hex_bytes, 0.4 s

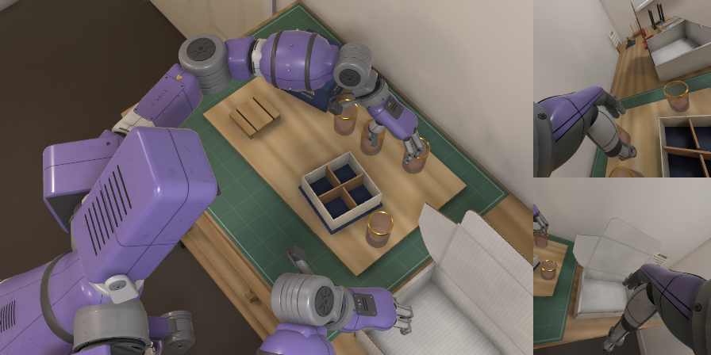R 123 1164 361, 0 100 0, 99 0 15, 96, tips 15 -12 123, 21 106 124, 4 106 125, -13 107 122. L 219 1330 777, 2 100 -4, -87 4 48, 62, tips 15 -8 125, 24 -85 125, 7 -85 125, -10 -40 66. Base. Camera 1463, -3 88 47, 100 3 0

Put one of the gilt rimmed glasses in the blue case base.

8008008008008008000008008008008008008008008008008008008005FC66B8037AE7C3490597800800800800800800800800800800800800800800800
